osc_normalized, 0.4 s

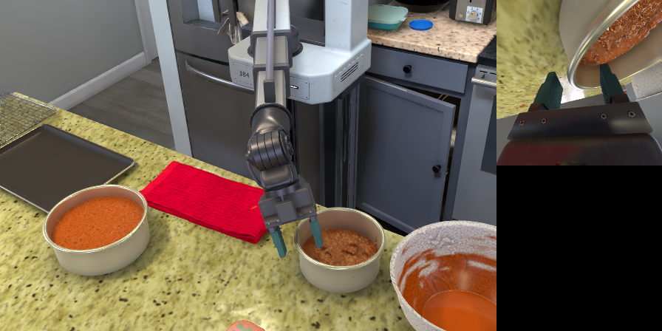R 664 466 71, 21 45 -87, -58 77 26, 60. Camera 1326 905 817, -63 -52 -58, -59 80 -8

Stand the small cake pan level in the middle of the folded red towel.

[-0.001, 0.000, -0.034, 0.000, 0.000, 0.000, -0.28]
